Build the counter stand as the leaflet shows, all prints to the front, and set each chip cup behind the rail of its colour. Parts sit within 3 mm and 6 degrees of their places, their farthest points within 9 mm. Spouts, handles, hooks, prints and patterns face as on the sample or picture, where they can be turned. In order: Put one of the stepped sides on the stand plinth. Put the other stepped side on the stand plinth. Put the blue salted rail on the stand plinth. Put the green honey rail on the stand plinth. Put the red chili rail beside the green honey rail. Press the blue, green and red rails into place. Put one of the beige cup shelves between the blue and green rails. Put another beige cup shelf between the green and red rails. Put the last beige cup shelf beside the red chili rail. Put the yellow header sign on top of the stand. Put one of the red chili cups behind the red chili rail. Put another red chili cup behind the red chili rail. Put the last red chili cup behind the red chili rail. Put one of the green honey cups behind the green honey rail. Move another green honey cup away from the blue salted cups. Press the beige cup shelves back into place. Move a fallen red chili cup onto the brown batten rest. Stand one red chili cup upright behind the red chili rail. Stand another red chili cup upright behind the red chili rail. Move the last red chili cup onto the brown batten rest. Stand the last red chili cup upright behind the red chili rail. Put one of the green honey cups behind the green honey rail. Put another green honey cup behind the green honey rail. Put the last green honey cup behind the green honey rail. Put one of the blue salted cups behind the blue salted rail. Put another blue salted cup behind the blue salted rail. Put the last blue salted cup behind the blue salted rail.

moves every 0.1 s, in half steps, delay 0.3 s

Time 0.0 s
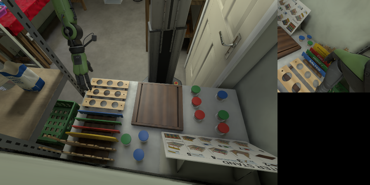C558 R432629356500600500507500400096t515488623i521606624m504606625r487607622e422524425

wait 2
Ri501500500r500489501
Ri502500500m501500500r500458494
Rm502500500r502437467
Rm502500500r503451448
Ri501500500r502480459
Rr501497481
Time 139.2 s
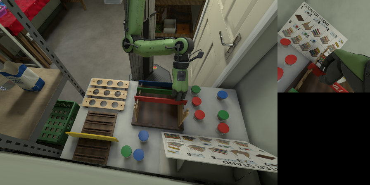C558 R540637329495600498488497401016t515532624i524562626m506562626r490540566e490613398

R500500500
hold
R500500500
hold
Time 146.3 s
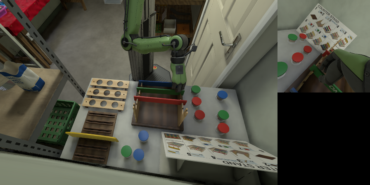C558 R545647351498600503505503400016t515531624i524562625m506562625r490540566e484620413

R499516502502500501500
R499510502
R500500500
R502490499501500502500
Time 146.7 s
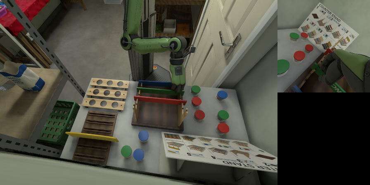C558 R544648351499600502505502400015t515531624i523562625m506562625r490540566e483621413

R502482499499500502500
R502480499
hold
hold
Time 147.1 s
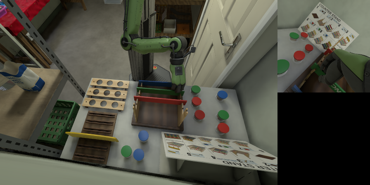C558 R545647351498600503505503400016t515531624i524562625m506562625r490540566e484620413

R500500500
hold
hold
R500486500499500502500
R501478504501500504500
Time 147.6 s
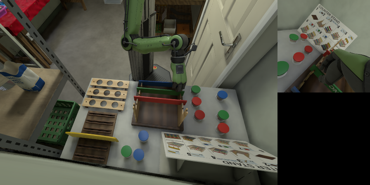C558 R545645351498600502505502400016t515531624i524562625m506562625r490540566e484620412

R504498524501492502500
R506528549502484499500
R507546570505480495500
R506548578507480496500
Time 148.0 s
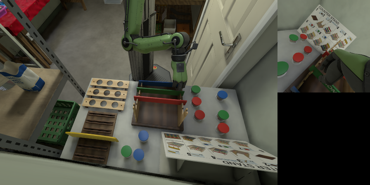C558 R545643352497600503507503400016t515531624i524562625m506562625r490540566e485620412

R508548566507482496500
R507542545505486495500
R504534524
R499526510
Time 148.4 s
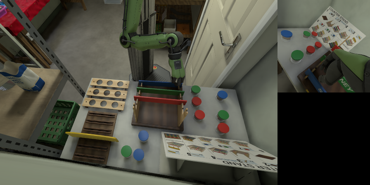C558 R546653367499600506521507402016t515531624i524562625m506562625r490540566e480624425

R497520503
R499518504502500501500
R499516504502500501500
R497514503
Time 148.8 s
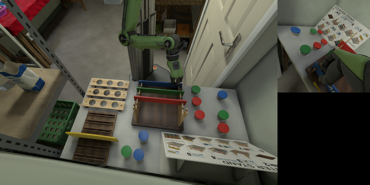C558 R546658370500600508525507403015t515531624i523561625m506562625r490540566e479624429

R499506502m500501501
R500496500501500502500
R502486499
R502480499499500502500
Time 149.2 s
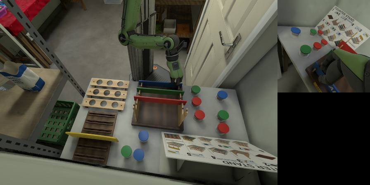C558 R546658370501600507525507403015t515531624i523562625m506562625r490540566e479624429

R502484499
hold
hold
hold
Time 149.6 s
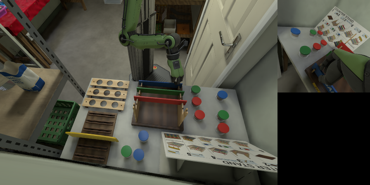C558 R547655370500600507525507403016t515531624i524562625m506562625r490540566e480625428

R500492500
R499484502499500502500
R499482502498496501500
R497486503495492503500
R497492503495492503500
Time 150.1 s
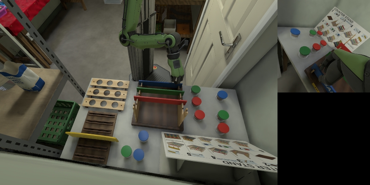C558 R547654370499600507525507403016t515531624i524562625m506562625r490540566e480624427

R497496503498494501500
hold
R499502502500498500500
hold
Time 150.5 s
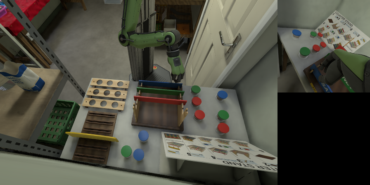C558 R546652370497600504529505405016t515531624i524562625m506562625r490540566e479624427

R500500500
R500500500500500500500
Rt500496501i500506502m500496497
R500500500t499483502i498521503m499486485
Rt499468501i496533501m499480467
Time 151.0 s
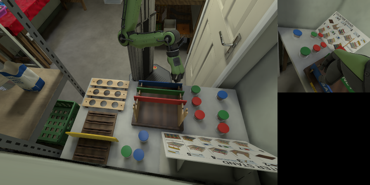C558 R546652370497600504530505405016t515531624i524562625m506562625r490540566e478624428

Rt500463498i493534497m500489460
Rt501473496i494522495m501498469
Ri496510497m501501484
Rm500500493
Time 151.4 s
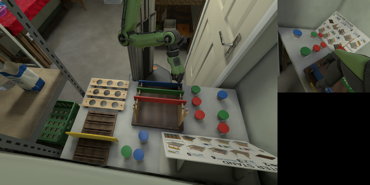C558 R546652370497600504530505405053t514501626i520596627m505542591r490540566e478624428

Rm500499497
hold
hold
hold
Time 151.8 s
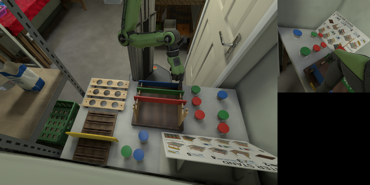C558 R546652370497600504530505405072t515488623i516606624m506543574r490540566e478624428

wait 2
Rt500502501i500497501
R498500501498496501500t500515502i500486502
R495500505496492501500t500517501i499484501
R487502511493486504500t500513500i499487500
R479502517490478506500t500510500i500489500
R470504521489472510500t500513500i500487500
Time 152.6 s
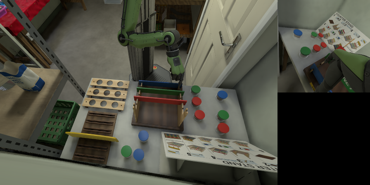C558 R545652370496600503533504406053t515500625i515592626m506543574r490540566e477624428

R464506526489470512500t501513500i501490500m500500499r500500499
R462506527488470513500t500502500i500499500m500500501r499500500
R459508529490470514500t500502500i500499500m500500501r500500501
R459510529492470516500t500510498i501487498m500500499r500500499
